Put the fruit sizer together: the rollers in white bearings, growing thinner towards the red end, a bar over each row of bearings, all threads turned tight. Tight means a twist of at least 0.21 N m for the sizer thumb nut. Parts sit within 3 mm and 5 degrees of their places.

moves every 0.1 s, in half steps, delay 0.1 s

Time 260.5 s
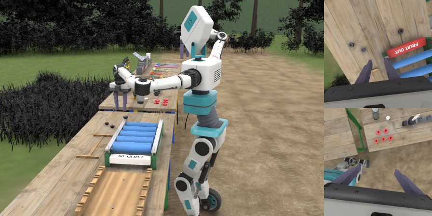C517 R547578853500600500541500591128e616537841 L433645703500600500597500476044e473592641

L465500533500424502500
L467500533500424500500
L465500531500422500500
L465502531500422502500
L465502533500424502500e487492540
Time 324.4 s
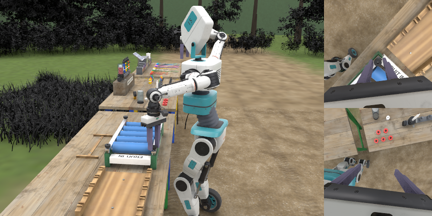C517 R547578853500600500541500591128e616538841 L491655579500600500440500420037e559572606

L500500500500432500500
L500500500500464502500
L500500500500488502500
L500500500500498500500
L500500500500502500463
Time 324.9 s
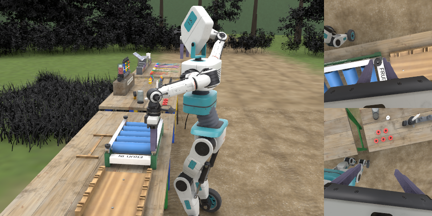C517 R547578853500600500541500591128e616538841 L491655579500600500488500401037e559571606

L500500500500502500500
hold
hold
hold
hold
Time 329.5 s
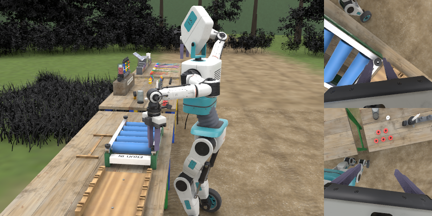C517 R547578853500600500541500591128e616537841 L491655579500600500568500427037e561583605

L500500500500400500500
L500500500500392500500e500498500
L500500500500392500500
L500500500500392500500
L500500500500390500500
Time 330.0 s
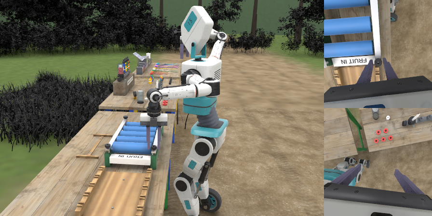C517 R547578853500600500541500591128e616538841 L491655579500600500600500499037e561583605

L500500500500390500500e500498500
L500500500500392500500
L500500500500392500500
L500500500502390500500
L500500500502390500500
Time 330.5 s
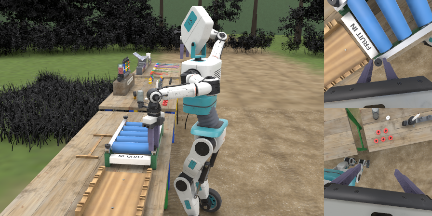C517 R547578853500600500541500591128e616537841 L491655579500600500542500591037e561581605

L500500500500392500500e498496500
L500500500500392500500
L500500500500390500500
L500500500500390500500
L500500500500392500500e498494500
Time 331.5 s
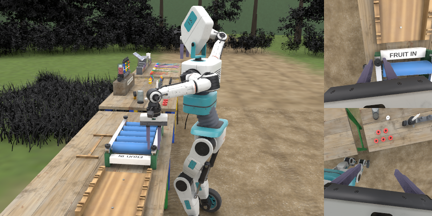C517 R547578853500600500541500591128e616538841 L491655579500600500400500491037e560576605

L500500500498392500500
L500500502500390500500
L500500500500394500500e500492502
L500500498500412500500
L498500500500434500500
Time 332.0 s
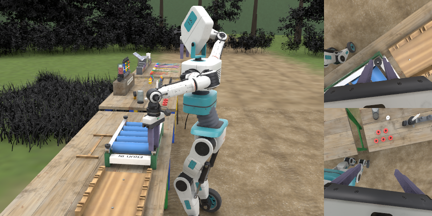C517 R547578853500600500541500591128e616538841 L491655579500600500457500410037e559573606

L500500500500462500500
L500500500
hold
L500500500500500500463
hold
hold
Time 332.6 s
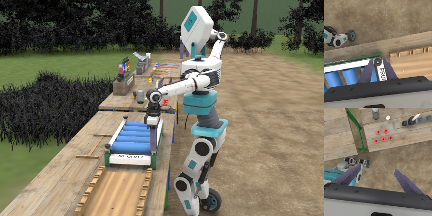C517 R547578853500600500541500591128e616538841 L491655579500600500488500401037e559572606

hold
hold
hold
L500500500500506500500
L500500500500528500500
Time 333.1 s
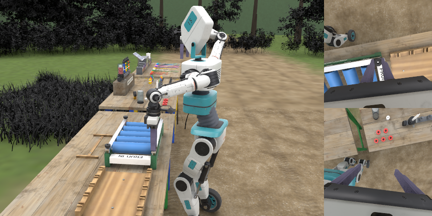C517 R547578853500600500541500591128e616538841 L491655579500600500488500401025e559572606

L500500500500554500500
L500500500500580500500
L500500500500598502500
L500500500500608502500e506518498
L500500500500610500500
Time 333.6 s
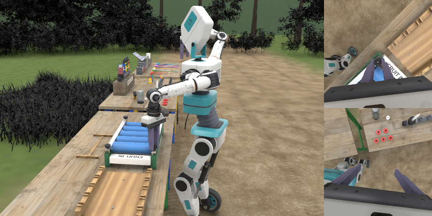C517 R547578853500600500541500591128e616538841 L491655579500600500435500424025e559573606

L500500500500608500500
L500500498500608502500
L500500498500610500500
L498500498500610500500e502516498
L498500498500608502500
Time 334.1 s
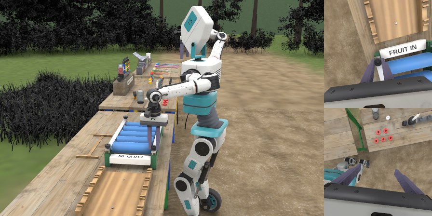C517 R547578853500600500541500591128e616538841 L491655579500600500404500529025e560577605

L498500498500608500500
L498500500500610500500
L498500500500610500500
L498500500500608500500e500516498
L498500500502608500500
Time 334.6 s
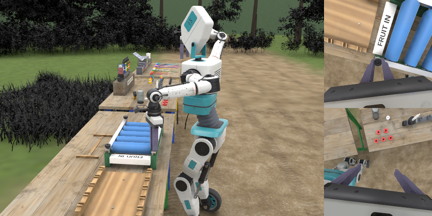C517 R547578853500600500541500591128e616538841 L491655579500600500476500597025e561579605

L498500500502610500500
L498500500500610500500
L498500500500610500500
L498500500502610500500
L498500500500608500500e498512498
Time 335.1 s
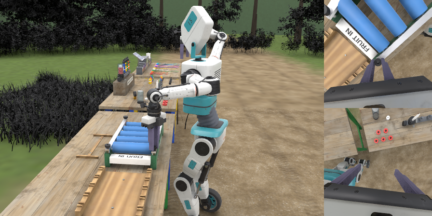C517 R547578853500600500541500591128e616538841 L491655579500600500572500569025e561581605

L498500500500608500500
L498500500500610500500
L498500500500610500500
L498500500500610500500
L498500500500606500500e502510500
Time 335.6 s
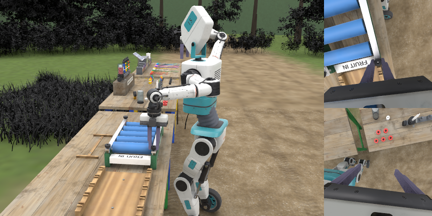C517 R547578853500600500541500591128e616537841 L491655579500600500596500472025e561583605

L500500500500588500500
L500500500500568500500
L500500500500538500500
L500500500500512500500
hold
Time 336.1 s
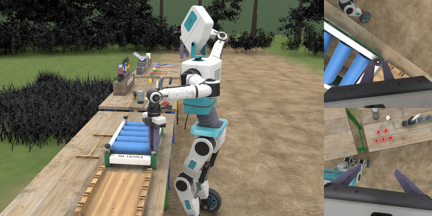C517 R547578853500600500541500591128e616537841 L491655579500600500562500421025e561584605

hold
L500500500500500500512
hold
hold
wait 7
L500500500500486500500
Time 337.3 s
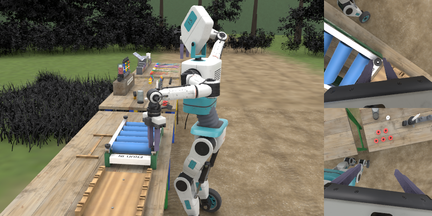C517 R547578853500600500541500591128e616537841 L491655579500600500561500421037e561584605

L500500500500460500500
L500500500500432500500
L500500500500408500500e500502500
L500500500500396500500
L500500500500392500500
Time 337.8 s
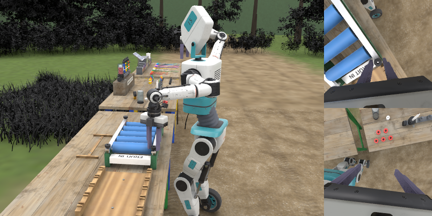C517 R547578853500600500541500591128e616537841 L491655579500600500591500459037e561584605

L500500500500390500500
L500500500500390500500
L500500500500392500500e500498500
L500500500500392500500
L500500500500390500500
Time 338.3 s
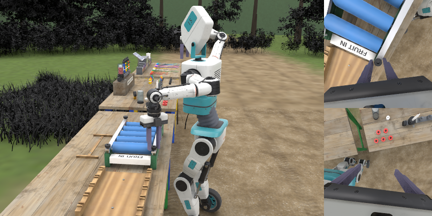C517 R547578853500600500541500591128e616538841 L491655579500600500581500558037e561582605

L500500500500390500500
L500500500502392500500e498494500
L500500500502392500500
L500500500500390500500e498494500
L500500502500390500500
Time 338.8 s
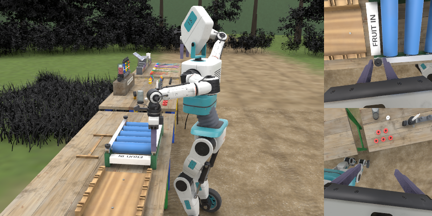C517 R547578853500600500541500591128e616538841 L491655579500600500491500600037e561580605

L500500500500392500500
L500500500500392500500e498496500
L500500500500392500500
L500500500500390500500
L500500500502390500500
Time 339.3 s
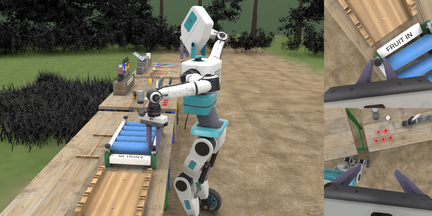C517 R547578853500600500541500591128e616538841 L491655579500600500409500542037e560578605

L500500500502392500500e498494500
L500500500500392500500
L500500500500392500500
L500500500500390500500
L500500500500390500500e500492502
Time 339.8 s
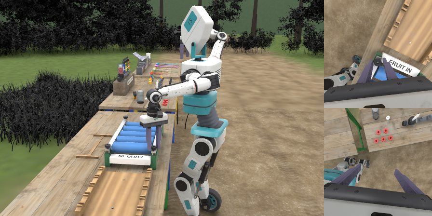C517 R547578853500600500541500591128e616537841 L491655579500600500418500443037e560575605

L500500500500402500500
L500500500500422500500
L500500500500448500500
L500500500500476500500
hold
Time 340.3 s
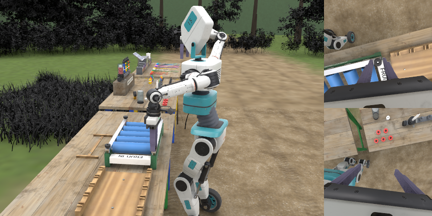C517 R547578853500600500541500591128e616538841 L491655579500600500485500401037e559572606

hold
L500500500500502500463
hold
hold
hold
hold
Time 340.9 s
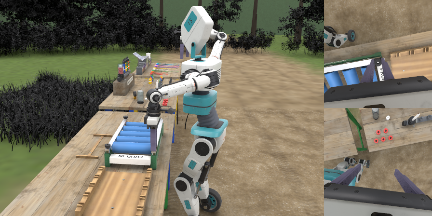C517 R547578853500600500541500591128e616538841 L491655579500600501487501401025e559572606

hold
L500500500500514500500
L500500500500540500500
L500500500500568500500
L500500500500590500500
L500500500500604500500e506518498
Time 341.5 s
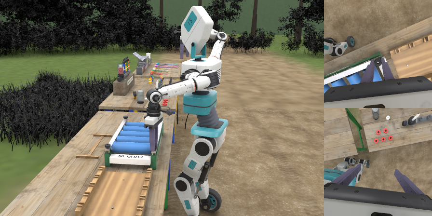C517 R547578853500600500541500591128e616538841 L491655579500600500459501409025e559573606

L500500500500608502500
L500500500500608502500
L500500500500610502500
L498500500500610502500
L498500500500610502500e502516498
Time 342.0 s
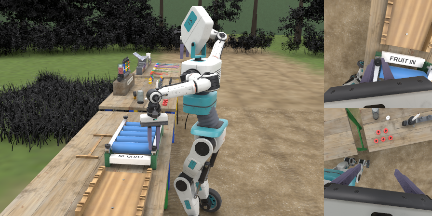C517 R547578853500600500541500591128e616538841 L491655579500600500401500487025e560576605

L498500500500608502500
L498500500500608502500
L498500500500610500500
L498500500502610500500
L498500500502608500500e500516498
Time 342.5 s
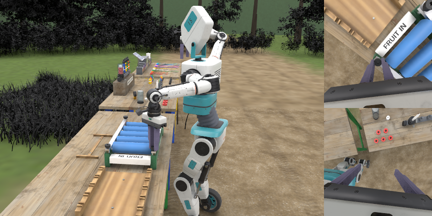C517 R547578853500600500541500591128e616538841 L491655579500600500439501579025e560579605

L498500500502608500500
L498500500502610500500
L498500500502610500500
L498500500502610500500
L498500500502610500500
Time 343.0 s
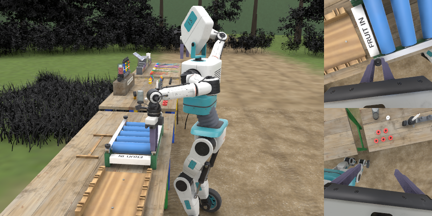C517 R547578853500600500541500591128e616538841 L491655579500600500538500593025e561581605

L498500500502608500500e498514498
L498500500502608500500
L498500500500610500500
L498500500500610500500
L498500500500608500500
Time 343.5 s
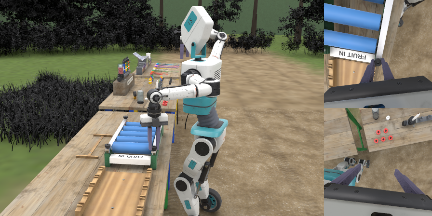C517 R547578853500600500541500591128e616537841 L491655579500600500599500513025e561583605

L498500500500608500500e496508498
L500500500500600500500
L500500500500580500500
L500500500500552500500
L500500500500524500500
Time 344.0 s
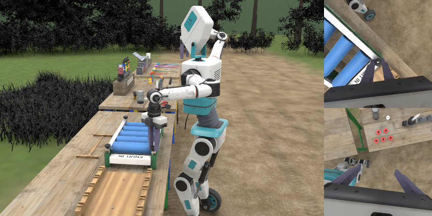C517 R547578853500600500541500591128e616538841 L491655579500600500569500428025e561584605

hold
hold
L500500500500498500512
hold
hold
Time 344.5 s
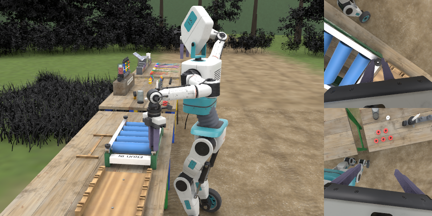C517 R547578853500600500541500591128e616538841 L491655579500600500562500421025e561584605

hold
hold
hold
L500500500500496500500
L500500500500474500500
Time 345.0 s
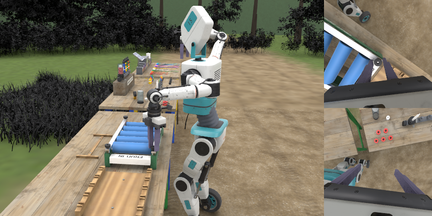C517 R547578853500600500541500591128e616538841 L491655579500600500562500422037e561584605

L500500500500448500500
L500500500500420500500e500500500
L500500500500400500500
L500500500500392500500
L500500500500392500500e500498500
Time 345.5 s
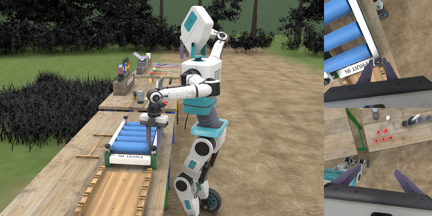C517 R547578853500600500541500591128e616538841 L491656579500600500595500469037e561584605

L500500500500392500500
L500500500500390498500
L500500500500390498500
L500500500500392500500e500498500
L500500500500392502500
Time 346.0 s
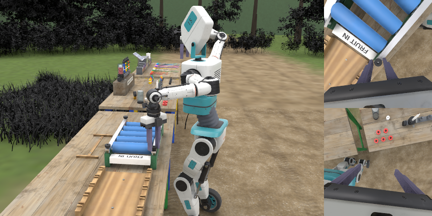C517 R547578853500600500541500591128e616538841 L491655579500600500568500574037e561582605

L500500500500390500500
L500500500500390500500
L498500500500392500500e498496500
L500500500502392500500
L500500500500390500500
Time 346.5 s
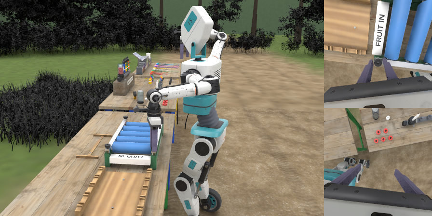C517 R547578853500600500541500591128e616538841 L491656579500600500480500598037e561580605

L500500500500390500500e498494500
L500500502500392500500
L500500500500392500500
L500500500500392500500
L500500500500390500500e498496500
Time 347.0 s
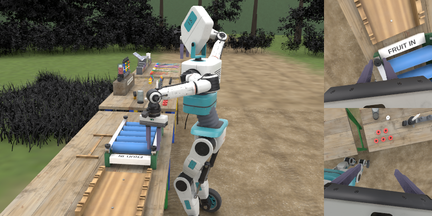C517 R547578853500600500541500591128e616538841 L491655579500600500402500522037e560578605

L500500500500390500500
L500500500500392500500
L500500500500392502500
L500500500500390502500
L502500500500394500500e496492500
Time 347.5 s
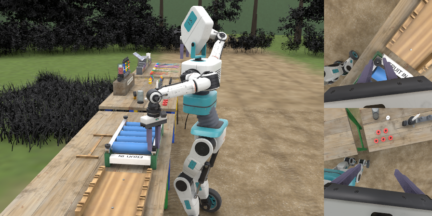C517 R547578853500600500541500591128e616538841 L491656579500600500432500427037e560575605

L500500500500412500500
L500500500500434500500
L500500500500462500500
hold
L500500500
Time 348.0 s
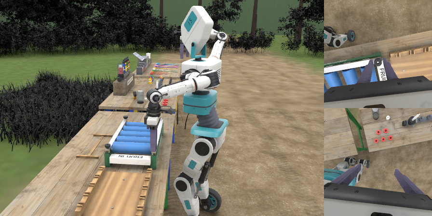C517 R547578853500600500541500591128e616538841 L491655579500600500488500401037e559573606

L500500500500500500463
hold
hold
hold
hold
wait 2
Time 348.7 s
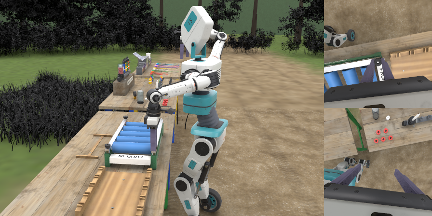C517 R547578853500600500541500591128e616538841 L491655579500600500488500401025e559573606

hold
L500500500500526500500
L500500500500552500500
L500500500500574500500
L500500500500590500500e504516498
L500500500500598500500
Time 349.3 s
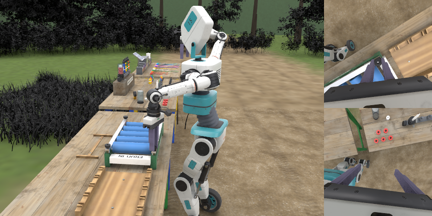C517 R547578853500600500541500591128e616538841 L491656579500600500447500416025e559574606

L500500498500600500500
L500500498500598500500
L500500498500598500500
L500500498500600500500e502514498
L500500498500600500500
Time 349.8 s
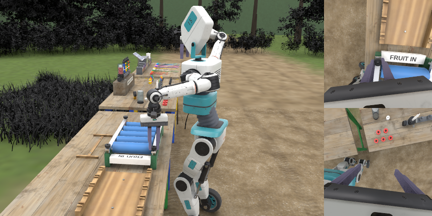C517 R547578853500600500541500591128e616538841 L491656579500600500400500494025e560577605

L498500498500598500500
L498500498500598500500
L498500498500600500500
L498500498500596500500e504514500
L498500498500580500500
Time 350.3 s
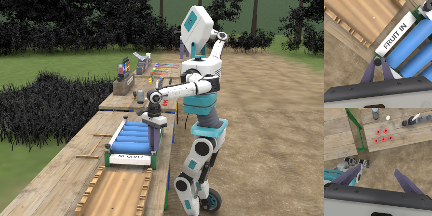C517 R547578853500600500541500591128e616537841 L491656579500600500430500572025e561579605

L498500498500564500500
L498500500500550500500
L498500500500540500500
L498500500500538500500
L498500500500536500500
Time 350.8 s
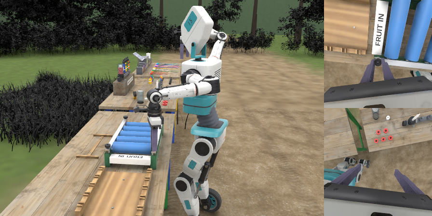C517 R547578853500600500541500591128e616538841 L491656579500600500485500599025e561581605

L498500500500536500500
L498500500500536500500
L498500500500536500500
L498500500500536500500
L498500500500536500500
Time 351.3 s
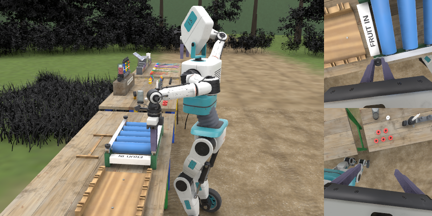C517 R547578853500600500541500591128e616538841 L491656579500600500520500598025e561581605

L498500500500536500500
L498500500500536500500
L498500500500536500500e498512498
L498500500500538500500
L498500500500536500500
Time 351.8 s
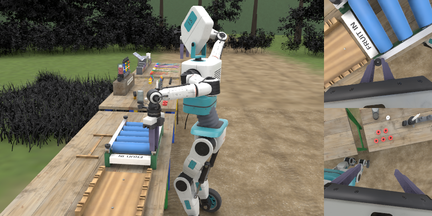C517 R547578853500600500541500591128e616538841 L491656579500600500549500587025e561582605

L500500500500498500500
hold
hold
hold
hold
L500500500500510500500
